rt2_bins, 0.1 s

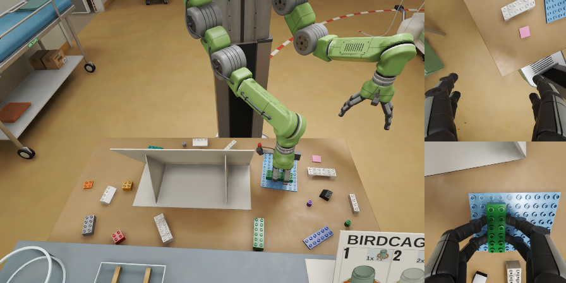R 509 48 24, 1 1 -100, -96 27 0, 25, tips 19 -18 145, 18 23 145, -18 22 145, -18 -19 145. L 394 367 164, 0 0 -100, -59 -80 0, 126, tips 18 74 147, 18 -74 147, -18 -74 147, -18 74 147. Base. Camera 1034 -188 802, -68 0 -73, 8 99 -7

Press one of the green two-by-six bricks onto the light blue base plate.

0 128 129 134 128 128 128 234 128 128 128 128 128 128 128 128 128 128 128 128 129 128 128 128 128 128 0 128 128 128 128 128 128 128 128 128 128 128 128 128 128 128
